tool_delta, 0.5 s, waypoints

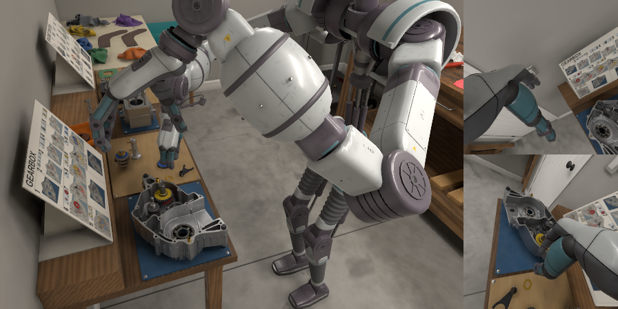R -181 755 931, -2 99 10, -19 10 -98, 14, tips 21 31 153, 23 78 154, 8 54 92. L -156 374 548, 0 100 1, 94 0 35, 119, tips 22 14 152, 30 -130 154, 6 -130 154. Base. Camera 895, 2 61 79, 100 -3 0

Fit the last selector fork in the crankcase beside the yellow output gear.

R499452518490508565497t500504501i499502501m500500500 L500500500500500500500 B500500500
